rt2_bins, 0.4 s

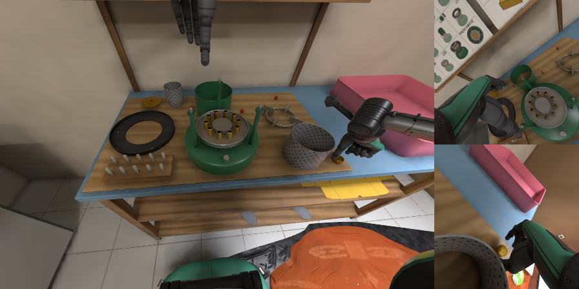R 421 -461 47, 0 0 -100, 26 -97 0, 30, tips 15 15 125, 15 78 125, 6 44 74, -10 40 67, -21 39 60. L 508 -16 341, 0 0 -100, -100 0 0, 96, tips 15 12 123, 21 -106 124, 4 -106 125, -13 -107 122, -28 -104 102. Base. Head -6 40. Camera 149 -7 447, 66 -8 -75, -10 -100 2

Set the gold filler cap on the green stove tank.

0 126 128 115 128 130 128 206 128 133 128 128 123 128 128 128 129 128 128 128 128 128 128 128 128 128 128 128 128 0 128 128 128 128 128 128 128 128 128 128 128 128 128 128 128 128 128 128 128 128
